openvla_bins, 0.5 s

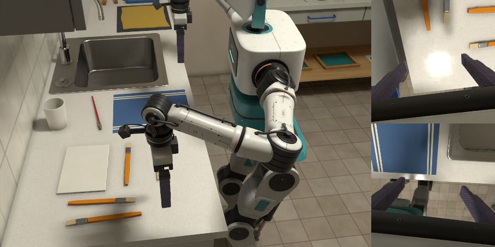R -21 -285 1582, 0 79 61, -4 -61 79, 128. L -63 166 1105, 1 76 65, -17 -64 75, 128. Base. Camera 923, 0 -79 -61

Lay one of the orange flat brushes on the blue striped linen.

128 128 128 128 128 128 255 124 125 123 119 129 130 255 128 128 128
